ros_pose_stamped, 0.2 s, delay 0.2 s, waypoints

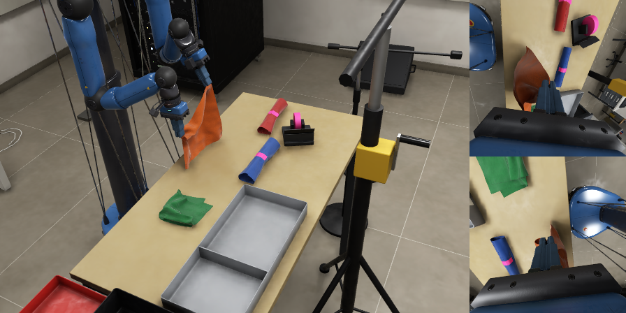R 383 -167 176, 11 0 -99, -99 1 -11, 3. L 391 38 283, 44 0 -90, 90 -1 44, 2. Base. Camera 1289 -1346 1165, -40 69 -60, 89 46 -6
right_pose: {position: {x: 0.3831, y: -0.1674, z: 0.1762}, orientation: {x: -0.702, y: 0.710, z: -0.038, w: 0.037}}
right_gripper: {position: 0.0028}
left_pose: {position: {x: 0.3913, y: 0.0379, z: 0.2832}, orientation: {x: 0.691, y: 0.686, z: 0.160, w: 0.162}}
left_gripper: {position: 0.0019}
base: {forward: 0.0000, left: 0.0000, turn_left: 0.000}

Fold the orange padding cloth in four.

right_pose: {position: {x: 0.4229, y: -0.1669, z: 0.1526}, orientation: {x: -0.703, y: 0.711, z: -0.023, w: 0.021}}
right_gripper: {position: 0.0050}
left_pose: {position: {x: 0.4330, y: 0.0382, z: 0.2612}, orientation: {x: 0.696, y: 0.691, z: 0.140, w: 0.138}}
left_gripper: {position: 0.0000}
base: {forward: 0.0000, left: 0.0003, turn_left: 0.000}
